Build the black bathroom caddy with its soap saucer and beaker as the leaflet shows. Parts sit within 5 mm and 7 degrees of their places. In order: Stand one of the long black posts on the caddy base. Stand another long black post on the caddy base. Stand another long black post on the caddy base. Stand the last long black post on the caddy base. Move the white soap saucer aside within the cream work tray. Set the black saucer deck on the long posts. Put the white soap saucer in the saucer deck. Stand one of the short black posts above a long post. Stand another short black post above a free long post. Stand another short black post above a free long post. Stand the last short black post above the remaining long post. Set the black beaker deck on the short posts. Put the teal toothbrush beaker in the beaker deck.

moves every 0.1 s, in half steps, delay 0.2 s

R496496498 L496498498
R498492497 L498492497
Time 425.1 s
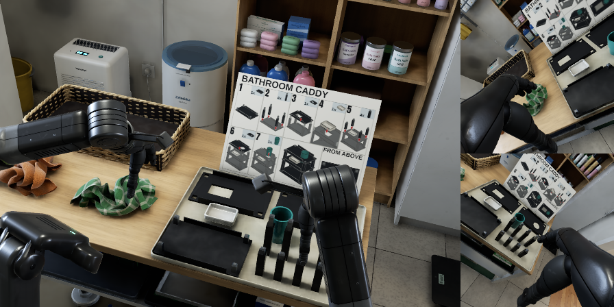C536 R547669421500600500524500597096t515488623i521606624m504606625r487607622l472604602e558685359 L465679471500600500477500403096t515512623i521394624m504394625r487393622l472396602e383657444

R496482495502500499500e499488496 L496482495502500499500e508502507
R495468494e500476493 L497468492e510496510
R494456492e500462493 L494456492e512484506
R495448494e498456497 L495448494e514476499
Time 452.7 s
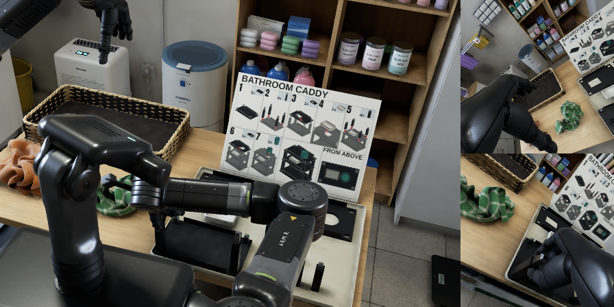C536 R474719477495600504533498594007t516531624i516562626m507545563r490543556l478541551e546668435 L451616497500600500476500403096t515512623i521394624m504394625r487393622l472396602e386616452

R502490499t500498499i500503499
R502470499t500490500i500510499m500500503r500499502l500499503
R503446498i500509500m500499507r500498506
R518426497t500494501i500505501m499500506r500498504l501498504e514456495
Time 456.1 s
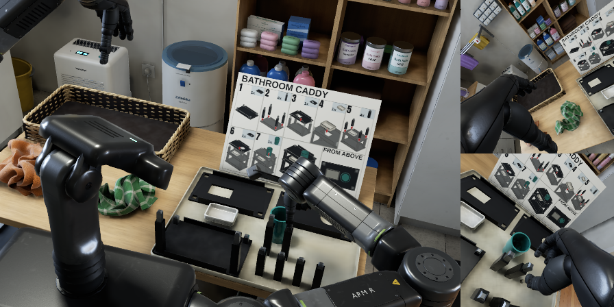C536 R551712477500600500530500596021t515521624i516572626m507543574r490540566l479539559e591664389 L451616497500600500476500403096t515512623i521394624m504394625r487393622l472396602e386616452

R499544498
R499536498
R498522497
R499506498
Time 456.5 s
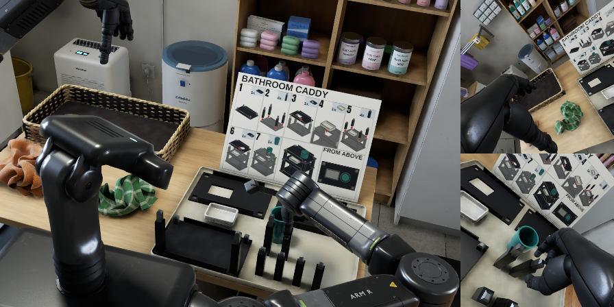C536 R551721477501600500529500596021t515521624i516572626m507543574r490540566l479539559e590667389 L451616497500600500476500403096t515512623i521394624m504394625r487393622l472396602e386616452

hold
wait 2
Rt500503500i500496500
Rt500505500i500494500
Rt500505500i500494500
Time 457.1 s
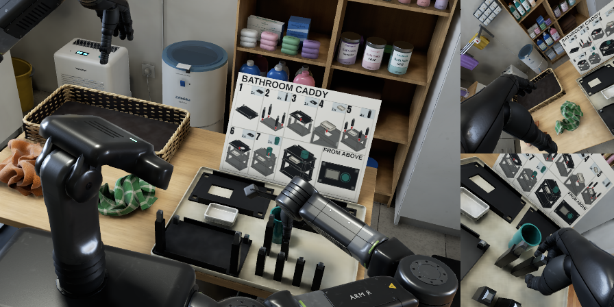C536 R551722477501600500529500596021t515521624i516572626m507543574r490540566l479539559e590668389 L451616497500600500476500403096t515512623i521394624m504394625r487393622l472396602e386616452

Rt500504500i500494500
Rt500504500i500494500
Rt500504500i500493500
Rt500504500i501493500
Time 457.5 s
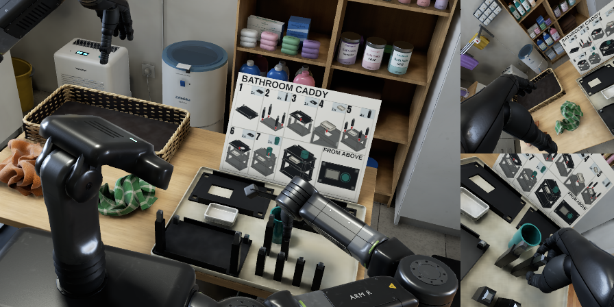C536 R551722477501600500529500596012t515527624i516565626m507543574r490540566l479539559e590668389 L451616497500600500476500403096t515512623i521394624m504394625r487393622l472396602e386616452

Rt499500500i500497499
Rt501516495i503483493m500500499r500501499l500500499
Rt504532486i506469484m500500497r500500497l501500497
Rt506543477i509461475
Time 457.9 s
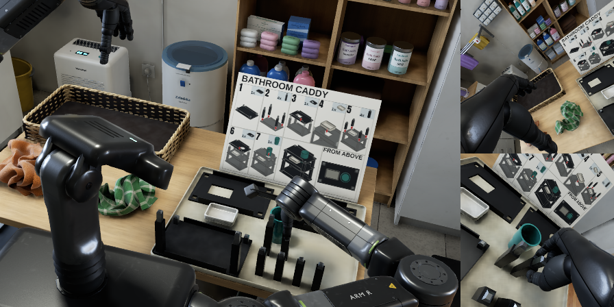C536 R551722477501600500529500596008t515528625i516559626m507543574r490540566l479539559e590668389 L451616497500600500476500403096t515512623i521394624m504394625r487393622l472396602e386616452

Rt506542478m500500497r500500497l501501497
R498492497i509460475m500500497r500500497
R498472497m500500497r500500497l500500498e502484499
R499446498m500500497r500500497l500500498e502474499
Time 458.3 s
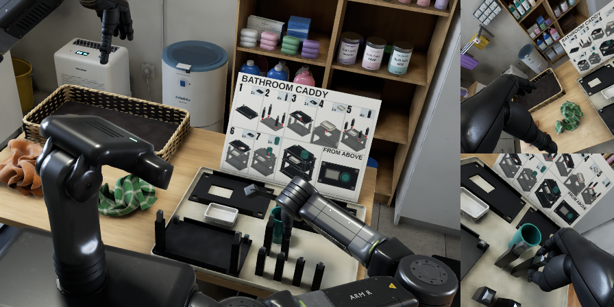C536 R551722477501600500529500596004t515531624i516558625m507544571r490540563l479539556e590668389 L451616497500600500476500403096t515512623i521394624m504394625r487393622l472396602e386616452

R497416500e500466503
R496394498m500500497r500501497l500501498e500460503
R496382498
R491382502i509459474m500500497l500501498
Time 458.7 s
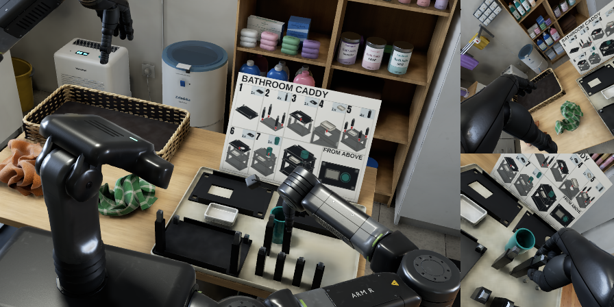C536 R551710477501600500529500596004t515532624i516559625m507544567r491540559l479540554e591661389 L451616497500600500476500403096t515512623i521394624m504394625r487393622l472396602e386616452

R473390508r499501499
R451404515
R423442524t506540479m500501499r499501499l500501499
R403480532500502500500e455476575
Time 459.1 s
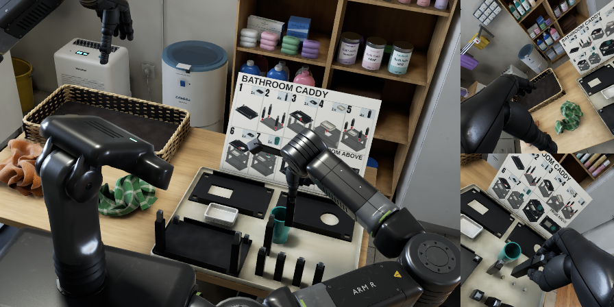C536 R548687478501600500529500596004t515532624i516559625m507544564r490541557l478541551e588653395 L451616497500600500476500403096t515512623i521394624m504394625r487393622l472396602e387616452

R393514535e450490579
R393532535e446498577
R396542532e442506572
R399542533
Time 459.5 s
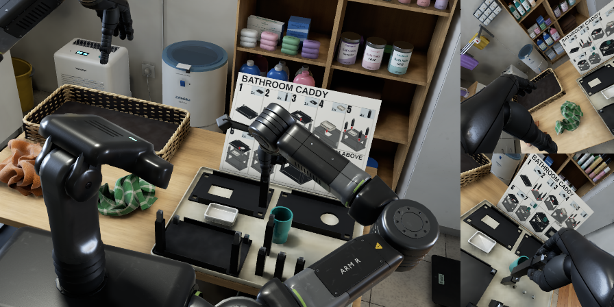C536 R532684484501600500530500595005t515532624i516559625m507545563r490542556l478542551e581650406 L451616497500600500476500403096t515512623i521394624m504394625r487393622l472396602e386616452

R399542533
R399542533
R399540533e421516561
R399542533502502499500e413512557
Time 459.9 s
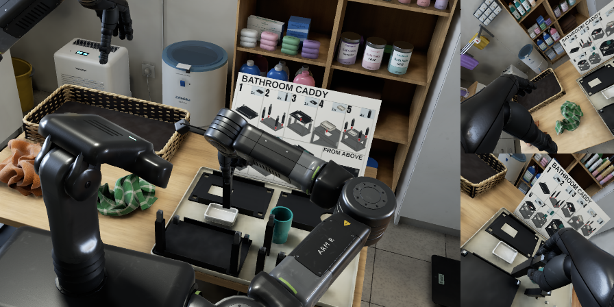C536 R508694492501600500530500595005t515532624i516559625m507545563r490542556l478542551e564653425 L451616497500600500476500403096t515512623i521394624m504394625r487393622l472396602e386616452

R400542531
R409540530
R436544519501500502500
R469540509
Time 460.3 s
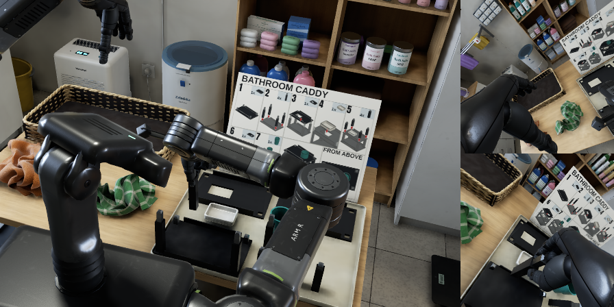C536 R490702499502600500531500595005t515532624i516559625m507545563r490542556l478542551e550655433 L451616497500600500476500403096t515512623i521394624m504394625r487393622l472396602e386615452

R493526500
hold
hold
hold
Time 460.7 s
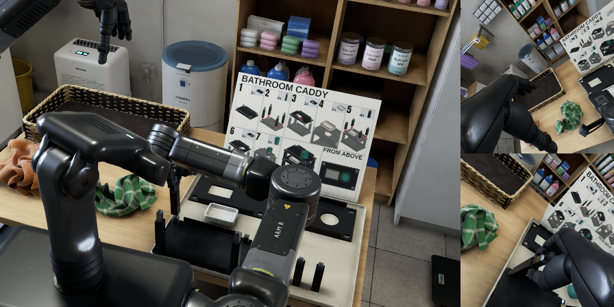C536 R481710502501600500531500595005t515532624i516559625m507545563r490542556l478542551e542661437 L450616497500600500476500403096t515512623i521394624m504394625r487393622l472396602e386616452

hold
hold
hold
R505498496
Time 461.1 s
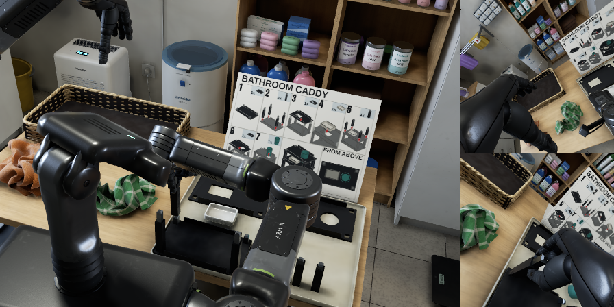C536 R481710502501600500531499595005t515532624i516559625m507545563r490542556l478542551e542661437 L451616497500600500476500403096t515512623i521394624m504394625r487393622l472396602e386616452

hold
R503498498
hold
hold
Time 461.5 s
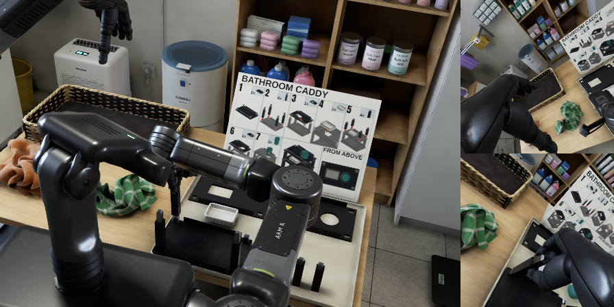C536 R482710502501600500531499595005t515532624i516559625m507545563r490542556l478542551e542661437 L451616497500600500476500403096t515512623i521394624m504394625r487393622l472396602e386616452

hold
R503500498501502502500
R505502496504504505500
R508506497505504506500
R506508495505504506500
R505510496
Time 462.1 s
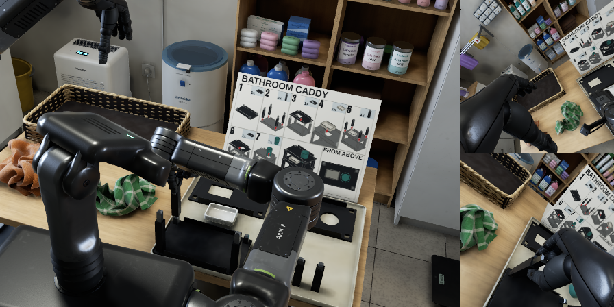C536 R482711502499600502533499595005t515532624i516559625m507545563r490542556l478542551e543661437 L451616497500600500476500403096t515512623i521394624m504394625r487393622l472396602e386616452

R503510498
R500510497e497500502
R500510497
R500508497
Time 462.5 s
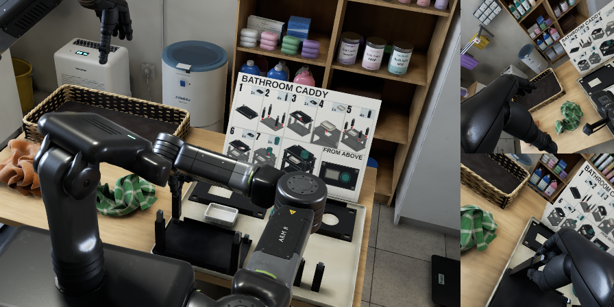C536 R483714501497600503534498594005t515532624i516559625m507545563r490542556l478542551e545663436 L451616497500600500476500403096t515512623i521394624m504394625r487393622l472396602e386616452

R502508499
R502510499
R500510497
R500510497
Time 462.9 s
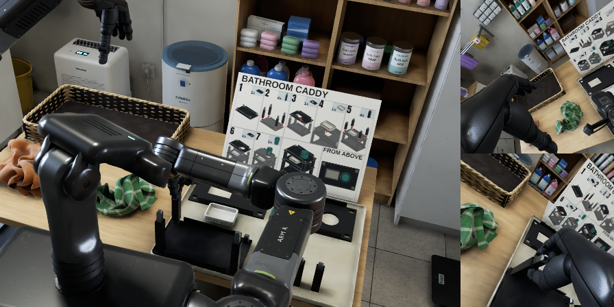C536 R483716502497600503534498594005t515532624i516559625m507545563r490542556l478542551e545664436 L451616497500600500476500403096t515512623i521394624m504394625r487393622l472396602e386616452

R500510497
R502510499
R502508499
hold
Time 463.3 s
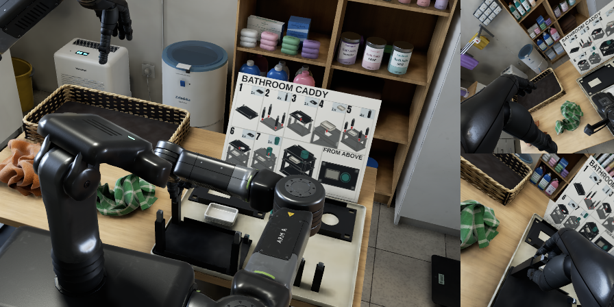C536 R483719502497600503534498594005t515532624i516559625m507545563r490542556l478542551e544666436 L451616497500600500476500403096t515512623i521394624m504394625r487393622l472396602e386616452

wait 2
Rt507539480i509461476r500501500
Rt503520493i504479492
R500498497t499500500i501500500r500499500
Rt499499500i498501500r500499500
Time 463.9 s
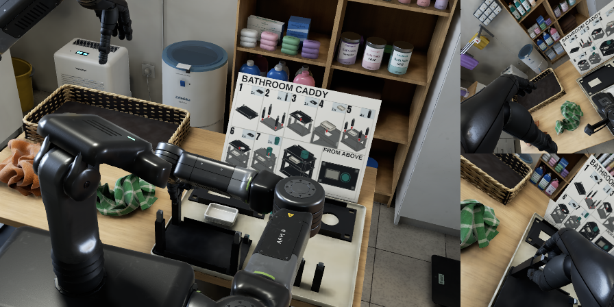C536 R483719502497600503534498594005t515532624i516559625m507545563r490542556l478542551e544666436 L451616497500600500476500403096t515512623i521394624m504394625r487393622l472396602e386616452

R499496498t498499499i495502499
Rt500499499i498501499
R500490497t500498500i499502500
R502472496t500492501i499509500m500499504r500499504l500499501
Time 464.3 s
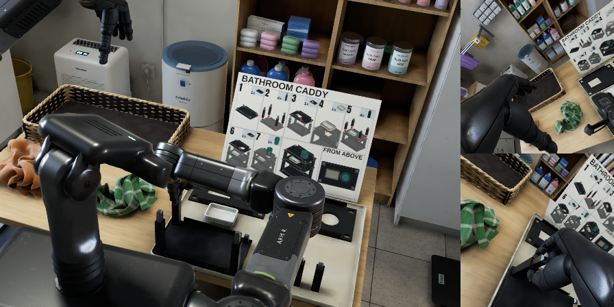C536 R483719502497600503534498594009t515529624i516562626m507545563r490541556l478542551e544666436 L451616497500600500476500403096t515512623i521394624m504394625r487393622l472396602e386616452

R505448496t500494501i499508500r500499503l501498505
R514426495t500497501m500498505r500499507l500498504e512458496
R526420488499498498500i500501500m499500506l500500504e523452490
R557440476t500501500m499500506r500499503l501499504e553468474
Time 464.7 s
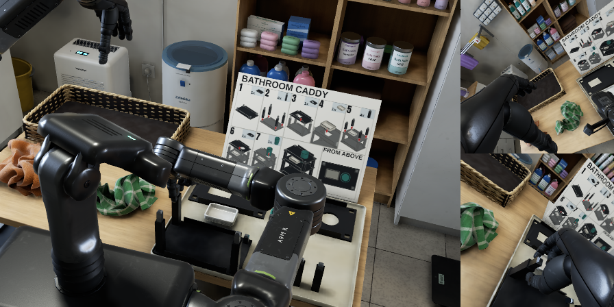C536 R483714501497600503534498594018t515523624i515569626m507544566r490540559l478541552e545664436 L451616497500600500476500403096t515512623i521394624m504394625r487393622l472396602e386616452

R587474466m500500502r500500502l501499504e575486460
R606496461497500500500m500500502r500500502
R608500460497498500500
R603502461r500501501
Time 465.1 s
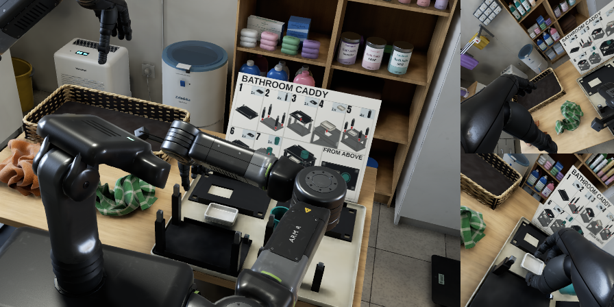C536 R496703497498600503533498594018t515524625i515570626m506543572r490540564l479539559e559657428 L450616497500600500476500403096t515512623i521394624m504394625r487393622l472396602e386616452

R602500462498498497500m500501501
R603500461e571500428
R601500460e565500424
R601500460499498498500e559498422
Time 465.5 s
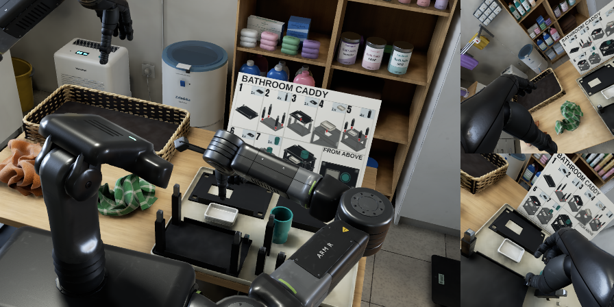C536 R518704489499600501532499595018t515524625i515570626m506543574r490540566l479539559e575658414 L451616497500600500476500403096t515512623i521394624m504394625r487393622l472396602e386616452

R592502465
R569512475499498498500
R541524484
R515520493
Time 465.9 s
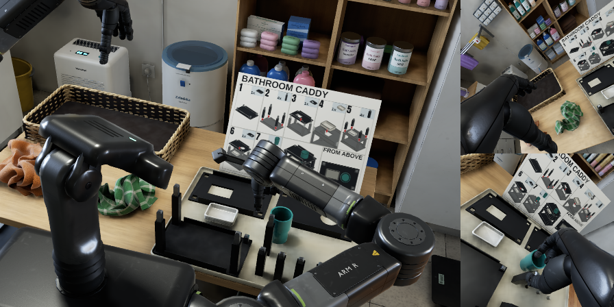C536 R535704482500600501531499595018t515524625i515570626m506544574r490540566l479539559e584658402 L451616497500600500476500403096t515512623i521394624m504394625r487393622l472396602e386616452

hold
hold
hold
hold
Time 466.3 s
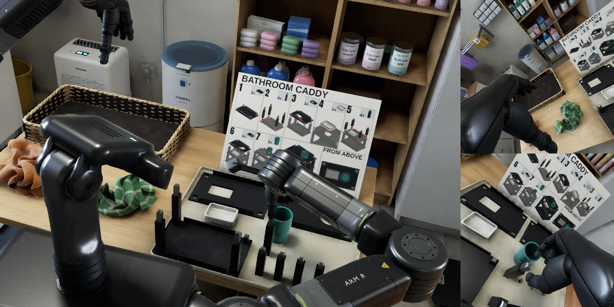C536 R541708481500600500530500595018t515524625i515570626m506544574r490540566l479539559e587660398 L451616497500600500476500403096t515512623i521394624m504394625r487393622l472396602e386616452

hold
hold
R494498499
hold
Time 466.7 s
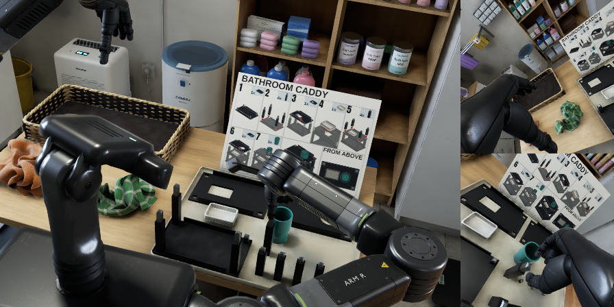C536 R541708480500600500530500595018t515524625i515570626m506544574r490540566l479539559e587660398 L451616497500600500476500403096t515512623i521394624m504394625r487393622l472396602e386616452

hold
hold
R499516498
R499534498
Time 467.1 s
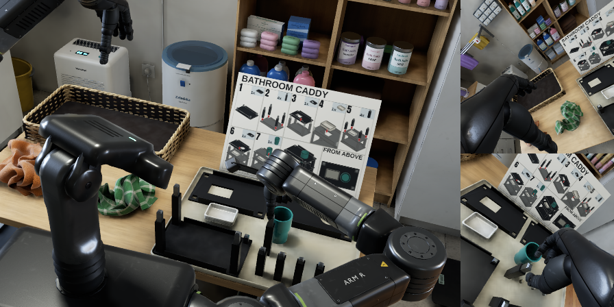C536 R540708481500600500530500595018t515524625i515570626m506544574r490540566l479539559e587660398 L451616497500600500476500403096t515512623i521394624m504394625r487393622l472396602e386616452

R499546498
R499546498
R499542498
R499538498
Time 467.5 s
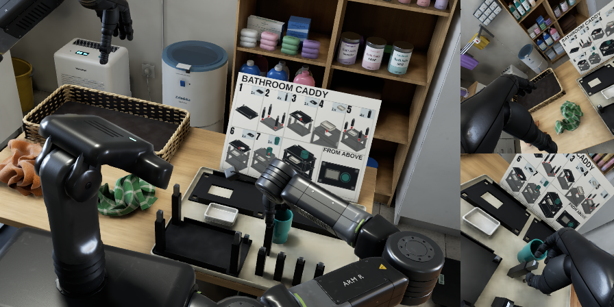C536 R540716481500600500530500595018t515524625i515570626m506544574r490540566l479539559e587664398 L451616497500600500476500403096t515512623i521394624m504394625r487393622l472396602e386616452

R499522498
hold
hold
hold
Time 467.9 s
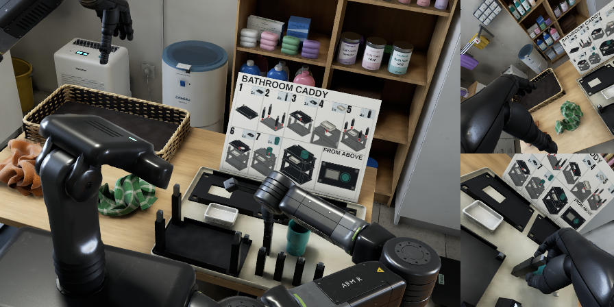C536 R540722481500600500530500595018t515524625i515570626m506544574r490540566l479539559e586667398 L451616497500600500476500403096t515512623i521394624m504394625r487393622l472396602e386616452

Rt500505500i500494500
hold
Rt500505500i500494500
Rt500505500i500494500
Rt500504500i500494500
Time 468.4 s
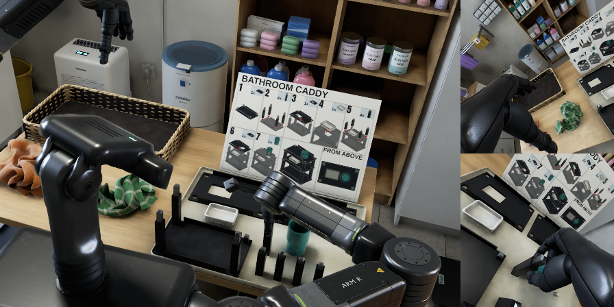C536 R540722481500600500530500595010t515529625i515564626m506544574r490540566l479539559e586667398 L451616497500600500476500403096t515512623i521394624m504394625r487393622l472396602e386616452

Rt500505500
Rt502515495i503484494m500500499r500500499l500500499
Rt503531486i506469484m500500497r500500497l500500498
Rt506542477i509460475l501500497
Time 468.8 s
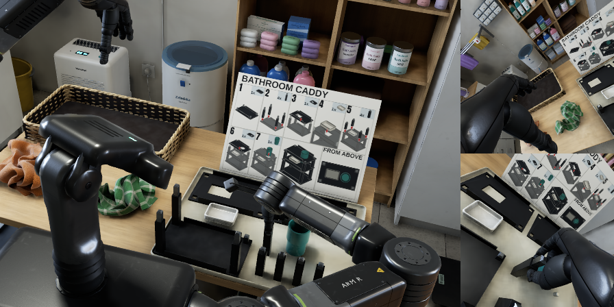C536 R540721481500600500530500595006t515531625i515561626m506544574r490540565l479539559e586667398 L451616497500600500476500403096t515512623i521394624m504394625r487393622l472396602e386616452

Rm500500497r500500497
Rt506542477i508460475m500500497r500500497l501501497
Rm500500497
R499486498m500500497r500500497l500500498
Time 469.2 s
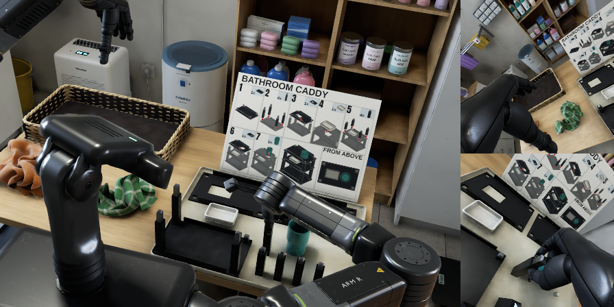C536 R540722481500600500530500595004t515533624i516560625m506544570r490540562l479539556e586667398 L451616497500600500476500403096t515512623i521394624m504394625r487393622l472396602e386616452

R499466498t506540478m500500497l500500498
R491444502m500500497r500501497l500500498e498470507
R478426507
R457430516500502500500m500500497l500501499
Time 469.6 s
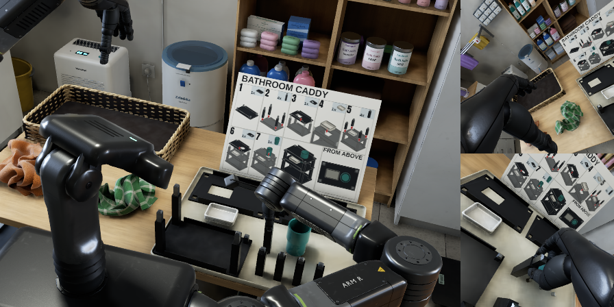C536 R540716481500600500530500595004t515534624i516560625m507544566r490540558l479540553e587664398 L451616497500600500476500403096t515512623i521394624m504394625r487393622l472396602e386616452

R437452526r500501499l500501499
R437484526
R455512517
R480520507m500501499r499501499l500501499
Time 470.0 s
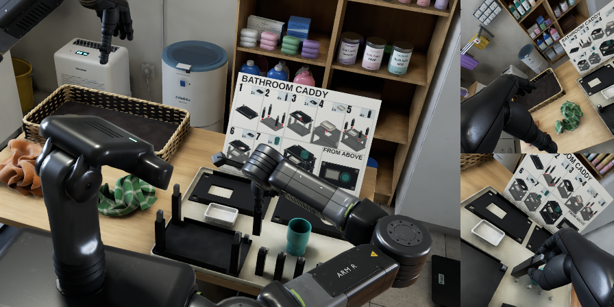C536 R530707485500600500531500595004t515534624i516560625m507544563r490542557l478541552e581660408 L451616497500600500476500403096t515512623i521394624m504394625r487393622l472396602e386616452

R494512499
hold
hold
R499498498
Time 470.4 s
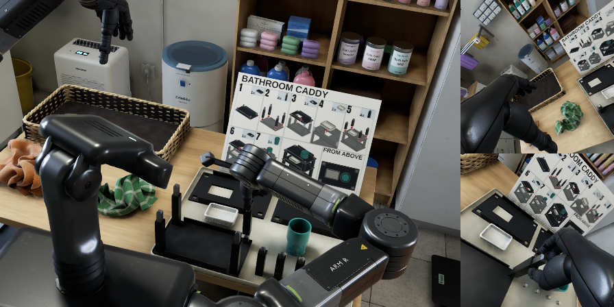C536 R527710486500600500531500595004t515534624i516560625m507545562r490543556l478542551e579661410 L451616497500600500476500403096t515512623i521394624m504394625r487393622l472396602e386616452

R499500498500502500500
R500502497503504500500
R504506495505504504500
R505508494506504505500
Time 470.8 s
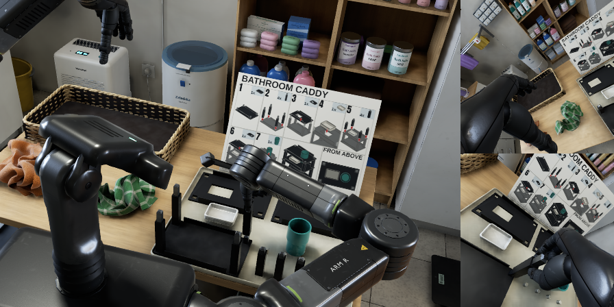C536 R527710486500600501532499595004t515534624i516560625m507545562r490543556l478542551e579662410 L451616497500600500476500403096t515512623i521394624m504394625r487393622l472396602e386616452

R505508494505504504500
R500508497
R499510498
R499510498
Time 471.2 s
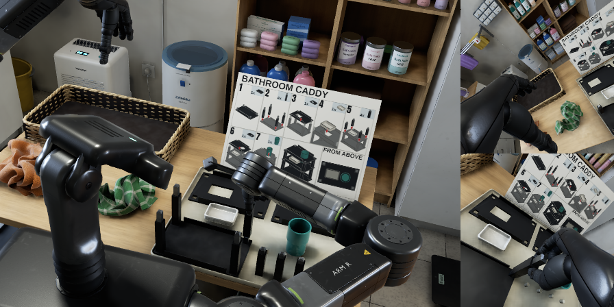C536 R528712486497600504535497594004t515534624i516560625m507545562r490543556l478542551e581664408 L451616497500600500476500403096t515512623i521394624m504394625r487393622l472396602e386616452

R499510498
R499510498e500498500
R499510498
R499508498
